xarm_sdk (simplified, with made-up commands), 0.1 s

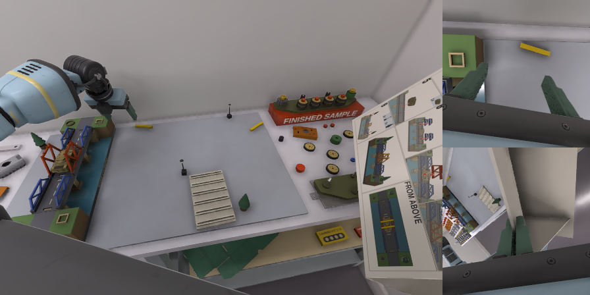R 479 -365 1256, 5 51 -86, -7 -86 -51, 3. L 610 515 959, 32 7 -95, 24 -97 1, 83. Base. Head 15 46. Camera 137 21 1405, 67 18 -72, 26 -97 0
right.set_servo_cartesian([479.4, -364.9, 1255.8, -149.3, -0.5, -5.3])
right.set_gripper_position(21)
left.set_servo_cartesian([609.9, 515.0, 959.0, 179.6, -18.9, 13.9])
left.set_gripper_position(641)
base.move(0.0, 0.0, 0.0)
head.move(15.0, 46.0)

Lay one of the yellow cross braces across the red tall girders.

right.set_servo_cartesian([479.3, -365.0, 1256.3, -149.0, -0.5, -5.3])
right.set_gripper_position(25)
left.set_servo_cartesian([650.5, 499.3, 933.7, 179.2, -22.9, 11.5])
